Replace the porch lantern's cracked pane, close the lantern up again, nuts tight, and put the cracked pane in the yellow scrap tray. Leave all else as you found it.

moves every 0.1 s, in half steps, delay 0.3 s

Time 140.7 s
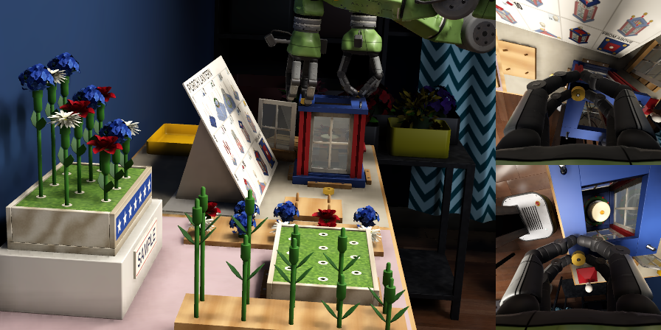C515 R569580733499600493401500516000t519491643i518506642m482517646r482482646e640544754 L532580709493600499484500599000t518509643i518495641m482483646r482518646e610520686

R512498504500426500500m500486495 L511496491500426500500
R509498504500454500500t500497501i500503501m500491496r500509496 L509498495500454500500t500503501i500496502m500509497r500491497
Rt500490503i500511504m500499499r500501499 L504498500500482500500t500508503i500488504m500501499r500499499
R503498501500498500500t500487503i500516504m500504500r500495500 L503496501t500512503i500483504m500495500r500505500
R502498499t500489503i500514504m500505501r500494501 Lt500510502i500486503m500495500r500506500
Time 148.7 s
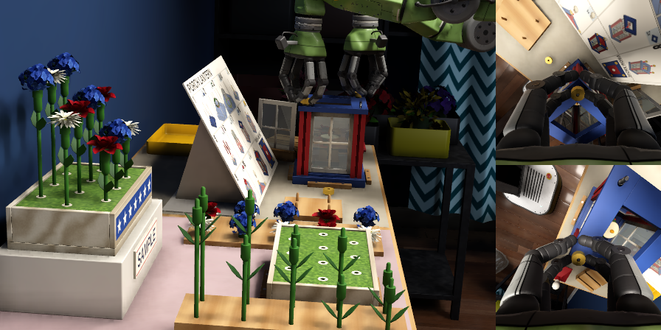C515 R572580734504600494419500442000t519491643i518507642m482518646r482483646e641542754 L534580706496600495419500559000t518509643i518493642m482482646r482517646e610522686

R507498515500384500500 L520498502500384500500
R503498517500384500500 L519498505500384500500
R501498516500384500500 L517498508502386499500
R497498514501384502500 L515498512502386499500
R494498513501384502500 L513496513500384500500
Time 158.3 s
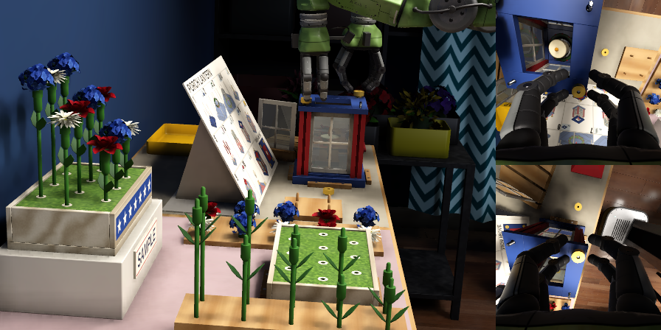C515 R570578742500600506600500501030t519477647i518523647m482523647r482477647e644532755 L541578710507600500490500401030t518523647i518477647m482477646r482523647e610526686

R513500487500616500500 L489498490498618501500e500470500
R510498487500618500500 L489498493500618500500e498468501
R508498486500618500500 L486496497500618500500e498484501
R504500483500616500500 L487498498500618500500e498500501
R501498483500616500500 L488498503500618500500e498500501
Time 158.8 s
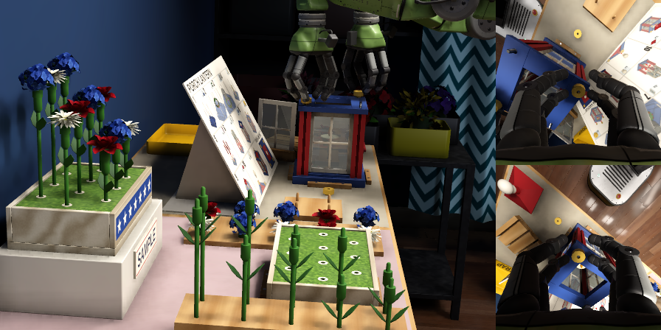C515 R574577739506600503536500407030t519477647i518523647m482523647r482477647e642537754 L538578706502600493403500475030t518523647i518477647m482477646r482523647e610518686

R498498485498618501500e494500499 L487498506501618502500e498502501
R494498487498618501500e498498501 L489498509501618502500e498500501
R493498488500618500500e498496501 L493498511501618502500e498502501
R489498490500618500500e498490501 L497502514500606500500e496506500
R487500494498618501500e498498501 L499510510498586501500e497504502
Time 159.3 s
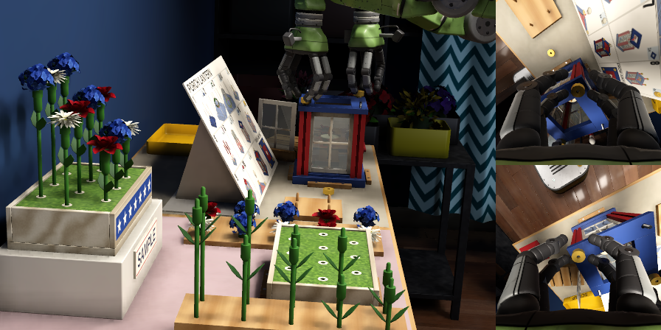C515 R573577735505600496434500425030t519477647i518523647m482523647r482477647e642538754 L533578707495600496434500575030t518523647i518477647m482477646r482523647e610518686

R487504498498608501500 L500510507501556502500t500494500i500505500m500505500r500495500
R490510499500588500500 L502506503501524502500
R494510499500558500500t500505500i500495500m500495500r500505500 Lt500494500i500505500r500495500
R500504500501526502500 L504500500500500500500t500496500i500505500m500505500r500495500
R503500501t500505500i500494500m500495500r500505500 L504498500t500498499i500503499m500503499r500497499
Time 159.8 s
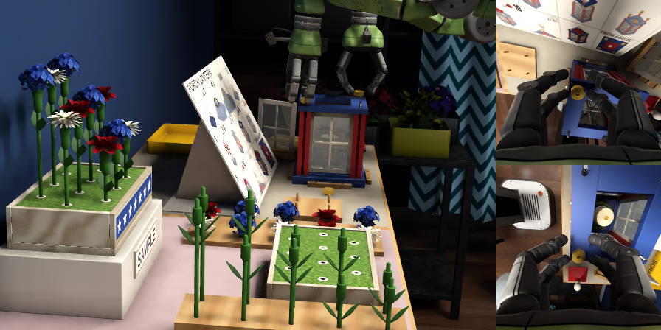C515 R569579733500600493401501515030t519477647i518523647m482523647r482477647e641540754 L532579710493600500494500600022t518519647i518480647m482480646r482520647e610519686

Rt500504500i500495500m500495500r500505500 Lt500495498i500507497m500508497r500492497
Rt500503499i500496498m500496498r500505498 Lt500493496i500511495m500513495r500488495
Rt500505498i500492497m500491497r500510497 Lt500493497r500488495
R507500500500474500500t500507497i500489495m500487495r500514494 L504498495500474500500i500506498
R513498499500428500500r500513495 L505498490500428500500t500499500
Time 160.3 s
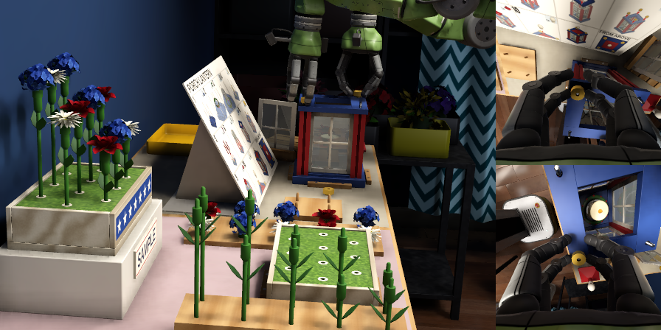C515 R568579733498600494403500526016t519484647i518516647m482519647r482482647e641542754 L532580710493600500494500600010t518513646i518487645m482482646r482517646e610519686

R517498501500396500500i500495498 L508496486500396500500i500501500
R518498506500386500500 L512496485500386500500
R517498508500384500500 L516498488500384500500
R515498509500384500500 L518498491500384500500
R513498513500384500500 L518498496500384500500
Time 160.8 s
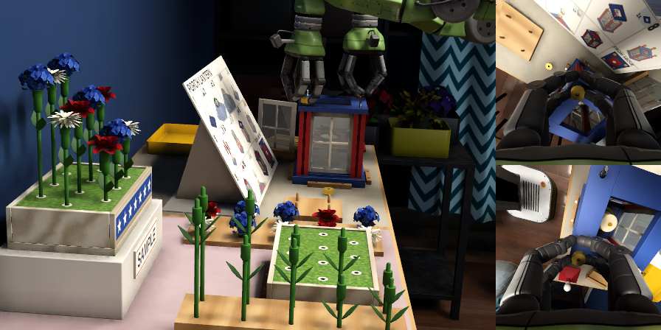C515 R571580733502600494404500471000t519490644i518506642m482518646r482483646e642539754 L533580707494600496442500582000t518508644i518494642m482482646r482517646e610521686

R509498515500384500500 L521498499500384500500
R505498516500384500500 L520496502500384500500
R503498517502384499500 L519498505500386500500
R501498516502384499500 L517498508500386500500
R497498514500384500500 L515496512502384499500
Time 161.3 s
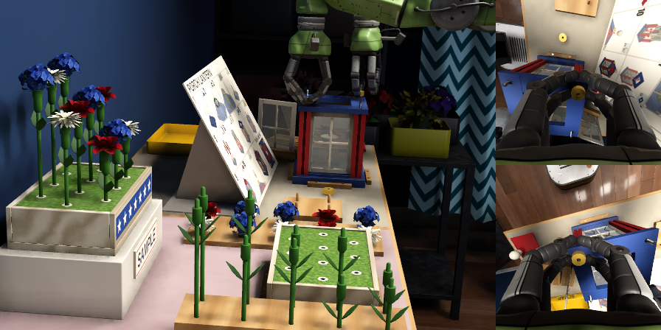C515 R574580737507600498481500402000t519491644i518506642m482517646r482483646e644532755 L537580706500600493401499487000t518508644i518494642m482483646r482517646e610525686

R494498513500384500500e497492499 L513496513502384499500e491504501
R490498511500384500500e497504499 L509498515500386500500e497498499
R488498507500384500500 L508498516500386500500
R487498506501384502500e497504499 L503496517500384500500e496502500
R487498501499384503500 L501498516500384500500
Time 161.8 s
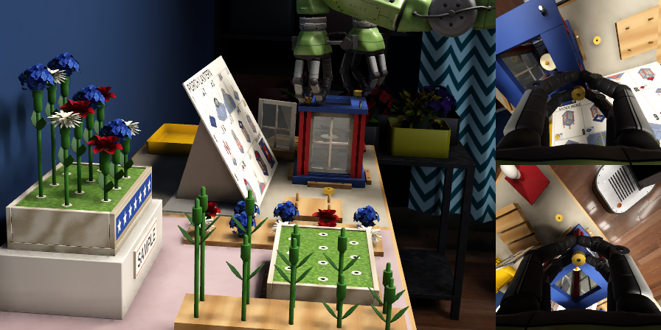C515 R572580741505600505578500437000t519491644i518506642m482517646r482483646e644527755 L540580708507600497465500406000t518508644i518494642m482483646r482518646e610528686

R487498498500384500500 L497498514501384502500
R487498494500384500500 L494498513501384502500
R489498490500386500500 L490496511501384502500
R493498488498386501500 L488496507500384500500
R494498487498384501500 L489496505502384499500
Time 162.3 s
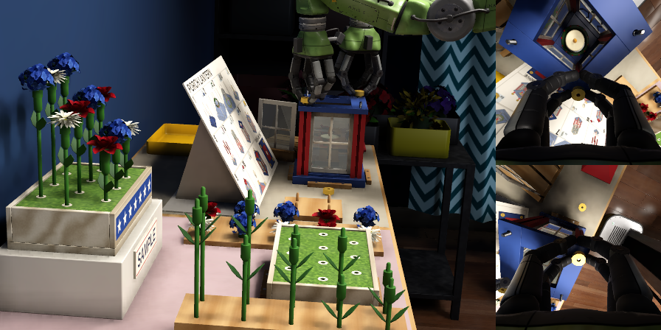C515 R568580742498600507592500539000t519491644i518506642m482518646r482483646e644526755 L540580713505600504566500425000t518508644i518494642m482483646r482517646e609531686

R498498489500410500500t500499500i500502501m500489496r500511496e494526499 L492498502501410502500t500501500i500499500m500509496r500489496e496502498
R501498494500456500500t500494501i500508502m500496498r500504498 L498498501501456502500t500506501i500493502m500503498r500496498
Rt500489503i500515504m500503500r500497500 Lt500512503i500486504m500497500r500503500
Rt500488503i500515504m500505501r500494501 Lt500513503i500485504m500495501r500506501
R503498501m500505501 Lm500495501r500506501
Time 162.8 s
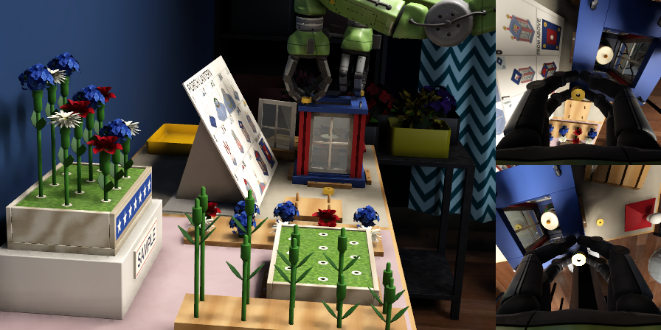C515 R565579739494600502523500597003t519489644i518508643m482518646r482483646e644528755 L536580714500600507600500509002t518510644i518492643m482482646r482517646e608533686

Rr500496500
Rm500501500r500499500 Lm500499500
Ri500501500
Lr500499500
L502498496r500499500
R502498499
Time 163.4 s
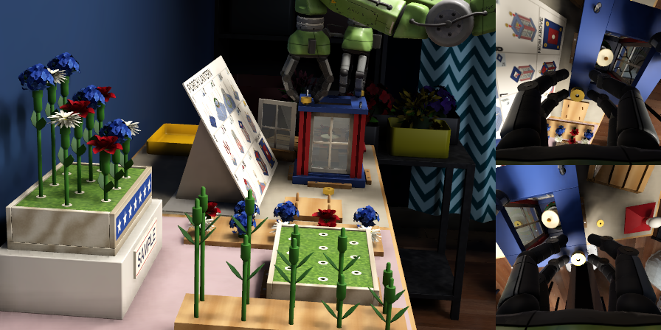C515 R565579739494600501522500597029t519477647i518522647m482523647r482477647e644528755 L536580715500600507600500510029t518523647i518478647m482477646r482523647e609533686

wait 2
Lr500501500
hold
R503492501501510502500 L504490500500510500500
R504486502501528502500e496510498 L507484500498528501500
R507488507501564502500e493518497 L512488500498564501500
R512494512500598500500e492512498 L517494497500598500500e498490501
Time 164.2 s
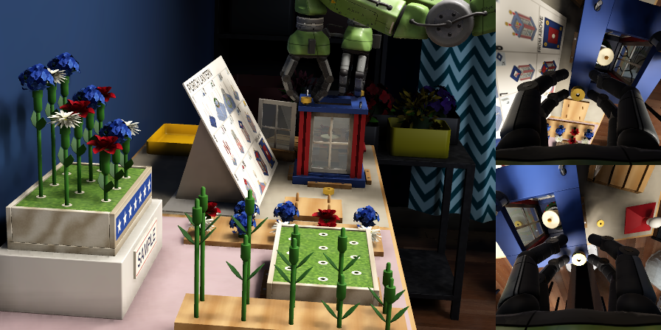C515 R565579739494600501522500597029t519477647i518523647m482523647r482477647e644528755 L536580714500600507600500510029t518523647i518478647m482477646r482523647e609533686

R515498512500614500500 L516496492500614500500
R515500509500618500500 L516500488500618500500
R516498507500618500500 L513498487500618500500
R518498503500616500500 L512498485500618500500
R519500500500618500500 L508498483499618498500
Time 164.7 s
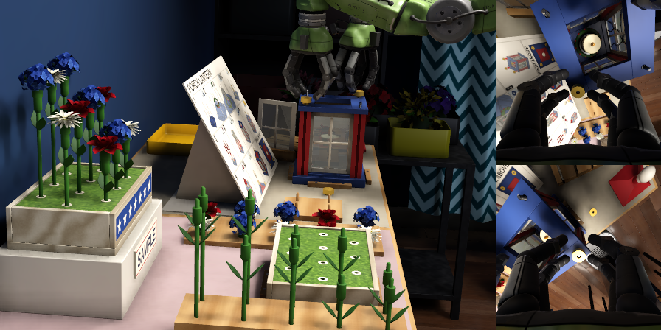C515 R567577741495600506578500563030t519477647i518523647m482523647r482477647e644531755 L539578714503600506584500446029t518523647i518477647m482477646r482523647e609531686

R518500496500618500500 L504498483497618499500
R516498492500618500500 L499496484500618500500
R514498489499616498500 L498498485500618500500
R512500485499616498500 L493498485500618500500
R509500485500618500500 L493500488500618500500
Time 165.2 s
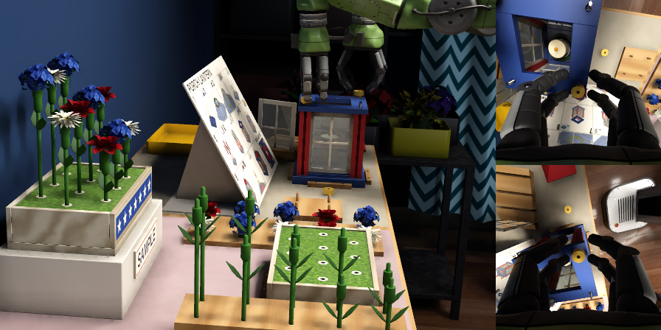C515 R571577741502600507591500458030t519477647i518523647m482523647r482477647e643535754 L541577709507600499490500400029t518523647i518477647m482477646r482523647e609527686

R507498484500618500500 L489498490500618500500
R502498485500618500500 L487498494498618501500
R499498484499618498500 L486496499499618503500e498476501
R498498485499616498500 L488498503500618500500e500478500
R493498488500616500500 L489498505500618500500e497496499
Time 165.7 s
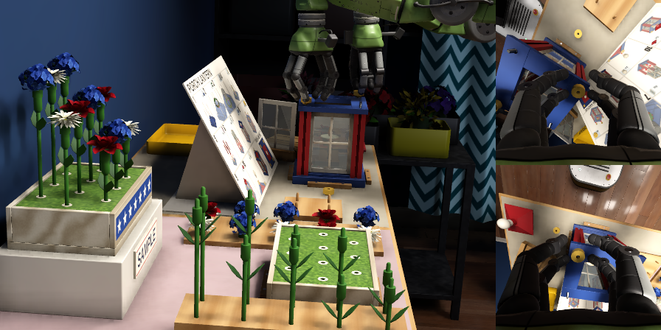C515 R574577737507600500504500400030t519477647i518523647m482523647r482477647e641538754 L538578706503600494407501464029t518523647i518477647m482477646r482523647e610522686

R489500490500618500500e493510500 L490498506500618500500e497502499
R488498491500618500500e496500500 L490498511501618502500e497500499
R487498494501616502500e503488501 L492498514501614502500e496502500
R490506499501598502500e504500500 L498508513500596500500
R494512501499574503500t500504500i500497500m500496500r500503500e502512503 L501510509500572500500t500497500i500503500m500502500r500497500
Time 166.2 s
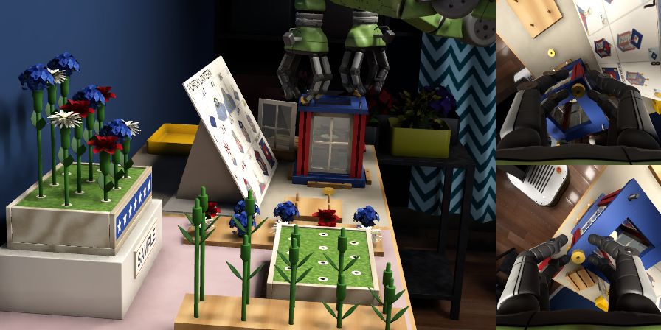C515 R571577733504600493408501460030t519477647i518523647m482523647r482477647e640540754 L533577707496600495434501575029t518523647i518477647m482477646r482523647e610518686

R497510502498540501500t500506500i500495500m500494500r500506500e499514503 L502508503500540500500t500494500i500505500m500505500r500495500
R500502500500514500500t500506500i500495500e497504502 L501502502501514502500i500505500r500495500
Rt500505500i500495500m500495500r500506500 L503500501t500495500i500505500m500505500r500495500
Rt500503498i500496498m500495498r500505498 Lt500499500i500501500m500502500r500498500
Rt500505497i500492496m500490496r500509496 Lt500497498i500505498m500505498r500495498
